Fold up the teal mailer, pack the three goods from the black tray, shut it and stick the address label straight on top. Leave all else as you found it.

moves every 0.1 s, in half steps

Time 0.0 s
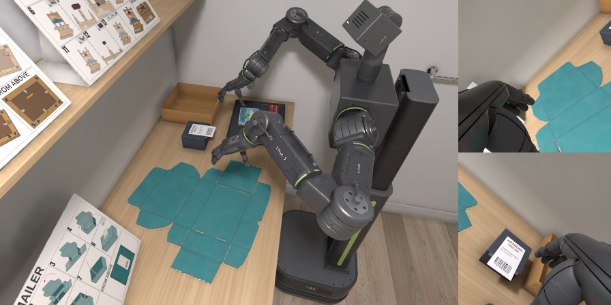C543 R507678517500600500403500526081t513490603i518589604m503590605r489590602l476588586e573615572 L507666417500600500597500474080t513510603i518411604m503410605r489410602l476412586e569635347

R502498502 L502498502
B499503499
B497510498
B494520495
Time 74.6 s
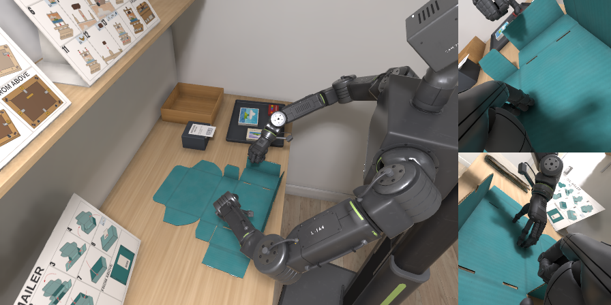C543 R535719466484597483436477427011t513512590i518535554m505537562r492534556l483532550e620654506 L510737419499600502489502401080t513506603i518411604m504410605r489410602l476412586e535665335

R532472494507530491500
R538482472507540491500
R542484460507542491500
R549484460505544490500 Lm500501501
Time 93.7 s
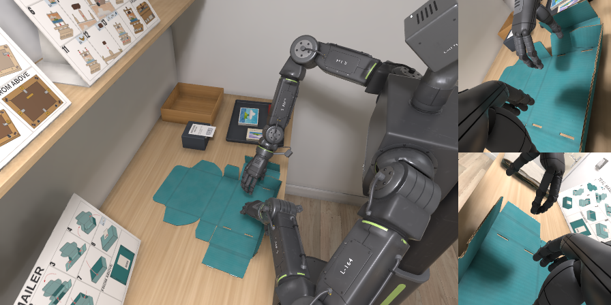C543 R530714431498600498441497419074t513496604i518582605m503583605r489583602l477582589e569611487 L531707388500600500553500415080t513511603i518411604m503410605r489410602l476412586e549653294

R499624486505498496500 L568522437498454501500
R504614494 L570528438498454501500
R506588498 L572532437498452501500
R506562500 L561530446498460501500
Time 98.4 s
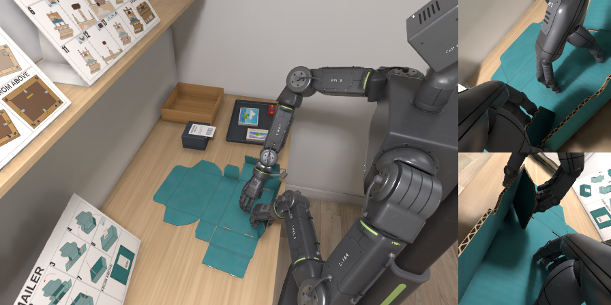C543 R530737429498600499442498419074t513496604i518583605m504583605r489583602l477582589e569634483 L535727402500600500590500457029t512487604i518440605m503452606r490451602l477448592e560678316

hold
Lt501490499i500506500m500504499r500501500l500502500
Lt501491499i500506499m500506498r500502500l500503500
Lt501491498i500506498m501507497
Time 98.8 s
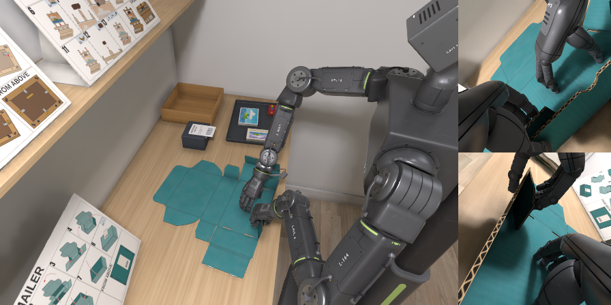C543 R530737429498600499442499419074t513496605i518583605m503583605r489583602l477582589e569634483 L535727402500600500590500457016t512479604i518446605m503453605r490451602l477450592e560678316

Lt501496499i500502499m501503498
Lt501494499i500503500m500505499r500504500l500504500
Rm499506502
hold
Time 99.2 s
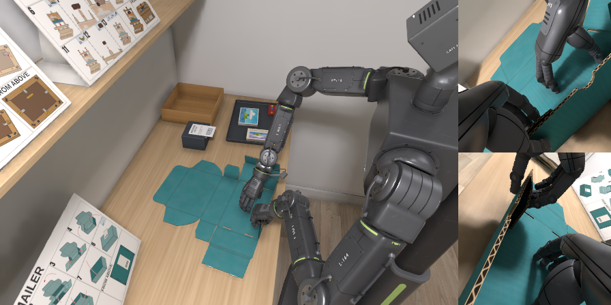C543 R530737429498600499442498419074t513496605i518583605m503583605r489583602l477582589e569634483 L535727402500600500590500457010t512476604i517450604m503457604r490455602l476454592e560678316

Lt501494499i500502500m500504500r500503500l500502500
Lt501493499i500502500l500502500
Rt501501500 Lm501504499r500503500
Lt501492498i500502499m501505498l500502500
Lt501496499i500501500m500502499r500501500l500501500
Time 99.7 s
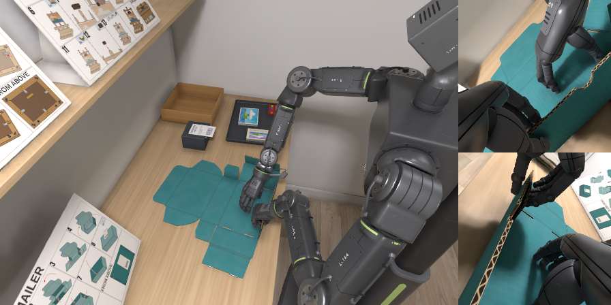C543 R530737429498600499442498419074t513496604i518583605m503583606r489583602l477582589e569634484 L535726402500600500590500457006t512475604i517454604m504458605r490459602l476457592e560678316

Lt500501500i500499500m499500500r500499500l500499500
Li500497501m500499500r500497500l500497500
Lt500502500i500497500m500498500r500496500l500496500
Lt500502500i500496501m500497500r500496500l500496500
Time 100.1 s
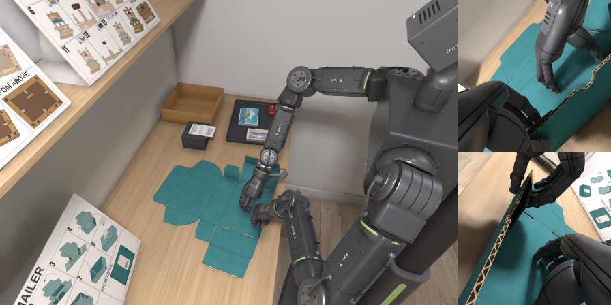C543 R530737429498600499442498419074t513496604i518583605m504583606r489583602l477582589e570634484 L535726403500600500590500457011t512478604i517451604m503456605r490456602l476454592e560678316

Rm498506500 Lt500503500i500496500m500497500r500496500l500496500
Lt500508500i500490501m500487500r500488500l500491500
Lt501515500i500485501m500475500r500479500l500480500
Rt501501501 Lt501517499i500485501m500481499
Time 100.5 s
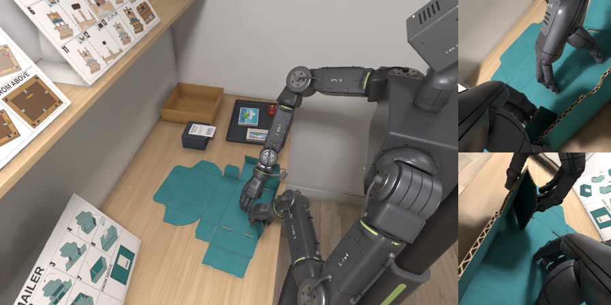C543 R530737429499600499442499419075t513496604i518583605m503583605r489583602l477582589e569634483 L535727402500600500590500457036t512488604i517439605m503439606r490441603l476440593e560678316

Lt501509500i500487500m500487499
Lt501500500i500493500m500497500r500495500l501494499
Lt500495501i500498500
Lt500494500i500502500r500499500
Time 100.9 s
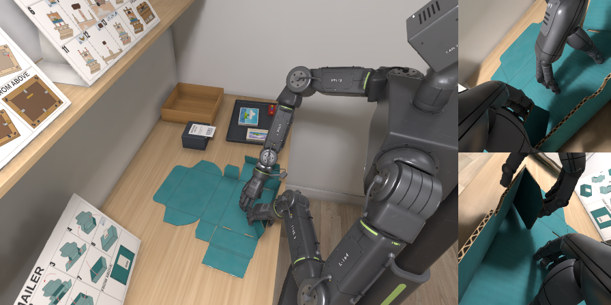C543 R530737429499600499442499419074t513496605i518583605m503583605r489583602l477582589e569634483 L535727402500600500590500457047t513491605i517430605m503432605r490433602l477431592e560678316

hold
Rt501500499
Rm499506502
hold
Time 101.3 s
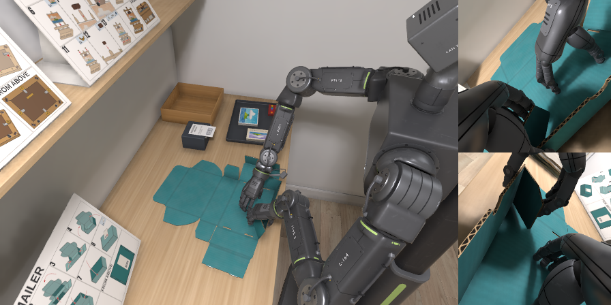C543 R530737429499600499442499418075t513496604i518583605m503583605r489583602l477582589e569634483 L535727403500600500590500457044t513488604i517431605m503433605r490432602l477431591e560678316

Li501501500
L498492501
L494474502
L492458501i500501500
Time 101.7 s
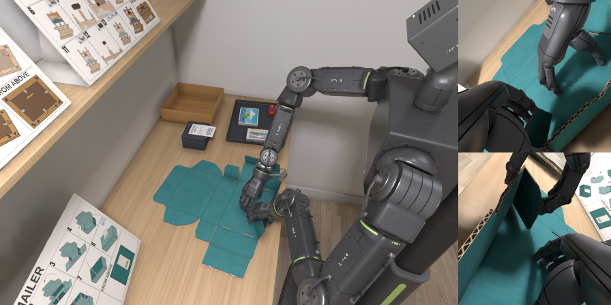C543 R530737429498600499442498419075t513496604i518583605m503583605r489583602l477582589e569634484 L535724403500600500590500457044t513489604i518432605m503433605r490432602l477431591e560678316

L492450497500502500500
L495446498501506502500e503500497
Rm498506501 L498444501503508501500e593544519
L489452487501512502500i500501500e620550515
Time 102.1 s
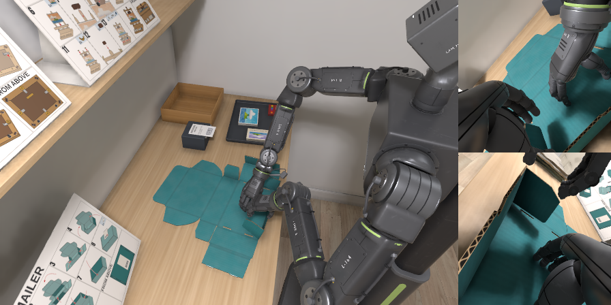C543 R530737429498600499442498419075t513496604i518583605m504583605r489583602l477582589e570634484 L534714403500600502588501453043t513489604i518432605m503433606r490432602l477431591e563679316

L475464469499520503500e581524492
Rt500500501 L462474463500528504500
Rt501500501 L458480469502534506500
L456484474504534505500
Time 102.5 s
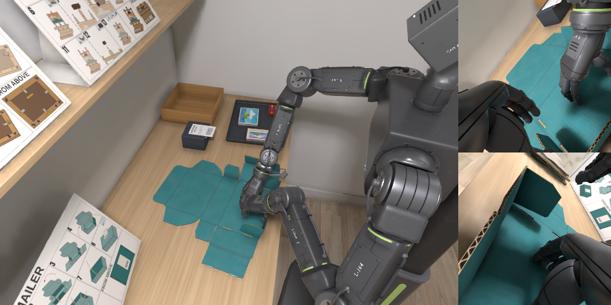C543 R530737429498600499442498419074t512496605i518583605m503583605r489583602l477582589e569634483 L528710398498600502579503439043t513488604i518433605m503433606r490432602l477431591e570680313

L458486476504534505500
Rt501500500 L469488480503526503500
Rm499507501 L480492488
L492498495500506500500
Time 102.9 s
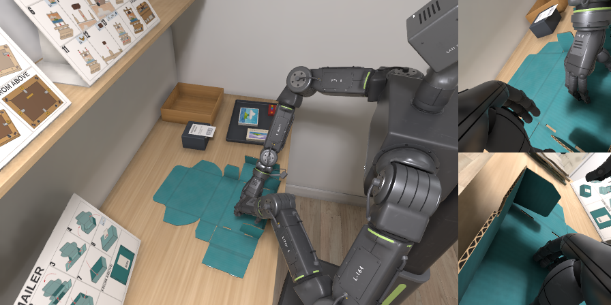C543 R530737429498600499442498419074t513496605i518583605m503582605r489583602l477582589e569634484 L523708395496600504570505429043t513488604i518433605m503433606r490432602l477431591e565675306

hold
hold
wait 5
Rt501500499
Lt500503501i499495501m501506498r500502499
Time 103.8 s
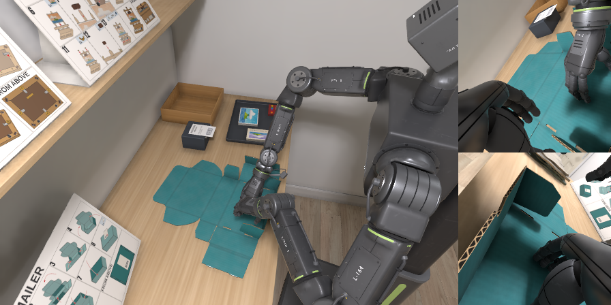C543 R530737429498600499442498419075t513496604i518583605m503583605r489583602l477582589e569634484 L523708395496600504570505429043t513488604i518433605m503433605r490433602l477431591e564674306

Lt499511501i497488501m501519488r500515493l501509500
Lt500518500i496484500m502528472r501529478l504526492
Lt500518498i496483497m501523465r502529464l506537472
Rt501500501m498507501 Lt500513498m501513472r502519464l504527462
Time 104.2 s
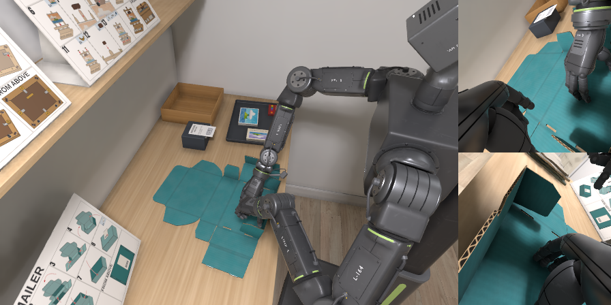C543 R530737429498600499442498419075t513496604i518583605m504583605r489583602l477582589e569634484 L523708395496600504570505429056t513506604i514414605m505461574r491463574l482463576e564674306

Lr501507477l502512469
Lm500502494l500500484
Lm501500496
L494504500500504500500t500496501i499504500r500499496l500499497
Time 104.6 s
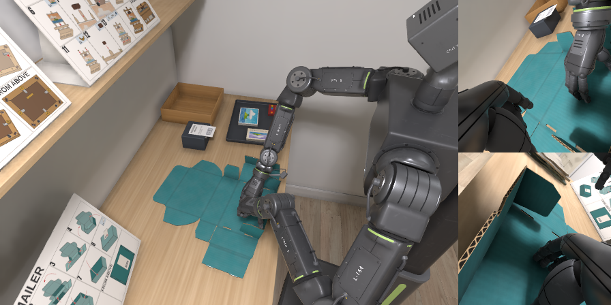C543 R530737429498600499442498419074t513496605i518583605m503583605r489583602l477582589e569634484 L523708395496600504570505429059t512511603i513414605m505464564r492467559l482467552e564674306

L473508498500514500500t500492501i499509494
L454512497497526499500t501489497i500511491m500500499
L438514494497534499500t500487491i500508489r500500499
L433514494499536498500t500488487i501508489
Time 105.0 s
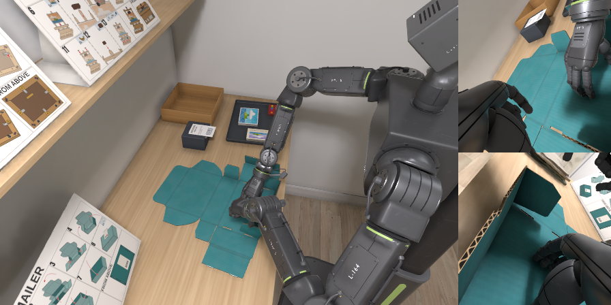C543 R530737429498600499442498419074t513496605i518583605m503583605r489583602l477582589e569634484 L516710394497600503558504419038t513496599i513427596m505463563r492466556l482467550e559671305

L431514495499536498500t500489489i500503494
L433516494499536498500t499496494i500504496
Rm499508501 L431516495497536499500t500497498i500502499
L431516495497536499500t500497499i500504499
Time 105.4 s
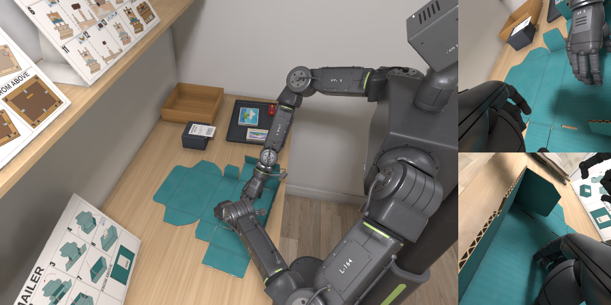C543 R530737429498600499442498419074t513496605i518583605m503583605r489583602l477582589e569634484 L504713393499600501539502408029t513489591i513433591m505464563r492466556l482467550e549665306

L431516495498536501500t500499499i500501500
L432518496500536500500t500499499
L432524496497536499500
L432532496497534499500
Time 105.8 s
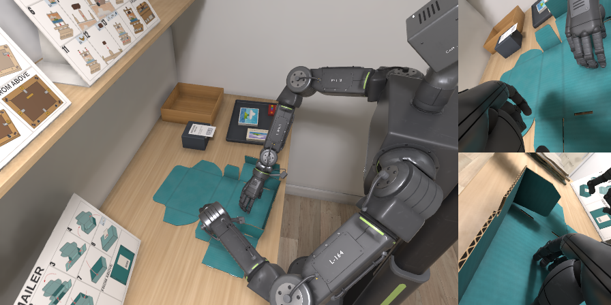C543 R530737429498600499442498419074t513496605i518583605m504583605r489583602l477582589e569634484 L492717393500600500518500402027t513488590i513433591m505464563r492466556l482467550e542663312

L435550499494530500500
L443568503491524499500
L458584508489514500500
Rt500500499m498508501 L474584510489506500500
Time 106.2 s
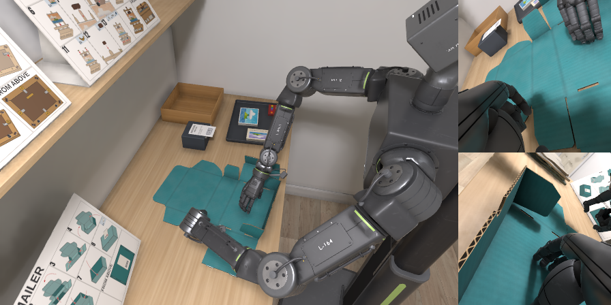C543 R530737429498600499442498419075t513496605i518583605m504583605r489583602l477582589e569634484 L483729393501600496506496400027t513488590i513433591m505463563r492466556l482467550e536664325

L488560509
L497530503
hold
hold
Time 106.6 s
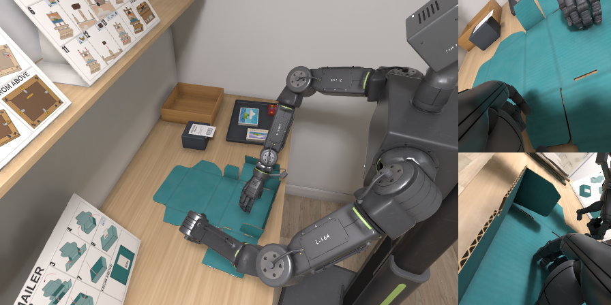C543 R530737429498600499442498419075t513496604i518583605m503583605r489583602l477582589e569634484 L483734394501600493505493400027t513488590i513433591m505463563r492466556l482467550e536665331

Rt500500501
hold
hold
Li501502501
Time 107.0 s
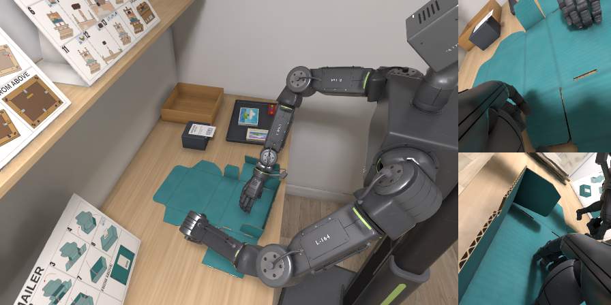C543 R530737429498600499442498419075t512496605i518583605m503583605r489583602l477582589e569634484 L483734394500600493505493400027t513488590i513433591m505463563r492466556l482467550e536665331

Li504505503
Rt501500500 Li504505503
Li504510497
Li503511496
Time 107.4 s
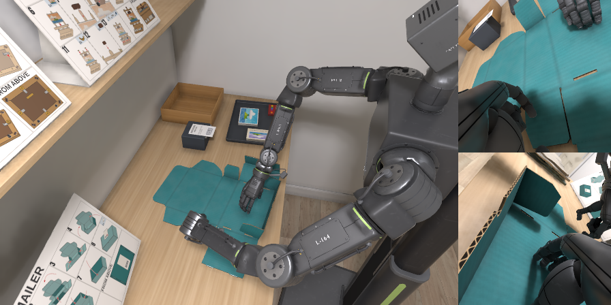C543 R530737429498600499442498419075t513496605i518583605m503583605r489583602l477582589e569634484 L483734394500600493505493400023t513488590i518442592m505463563r492466556l482467550e536665331

Li502511496
Li500510495
Li499509494
Li499509494
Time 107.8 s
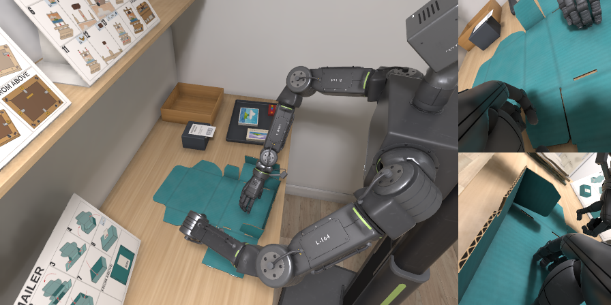C543 R530737429498600499442498419075t513496605i518583605m503583605r489583602l477582589e569634484 L483734394500600493505493400016t513488590i518454586m505463563r492466556l482467550e536665331

Li499508493
Li499507493
Li499507492
Rm498509500 Li499506492
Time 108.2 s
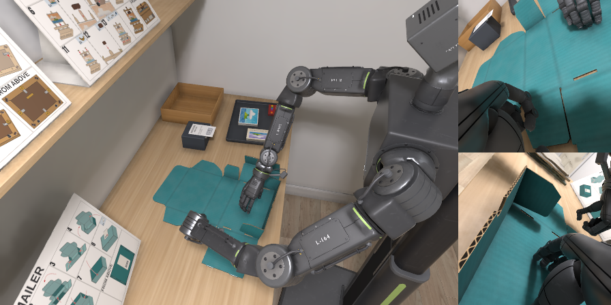C543 R530737429498600499442498419075t513496605i518583605m503583605r489583602l477582589e569634484 L483734394500600493505493400012t513488590i517463577m505463563r492466556l482467550e536665331

Li500505492
L498508501i500504492
Rt501499500 L497520499i500504492
L498530501i499503492
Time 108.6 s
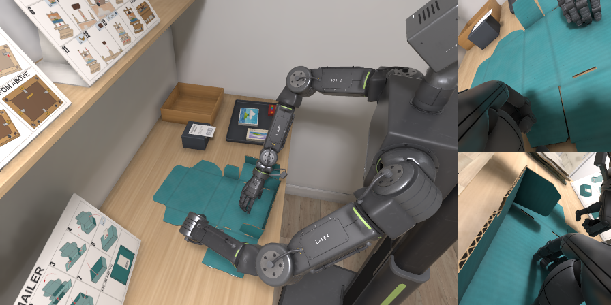C543 R530737429499600499442499419075t513496605i518583605m503583605r489583602l477582589e569634483 L482736394501600493505493400009t513488590i517469567m505463563r492466556l482467550e536665332

L500532500500498500500i499502492
L500530500i500501493
L500526500i500500495
Rm499509501 L501518504i500499496
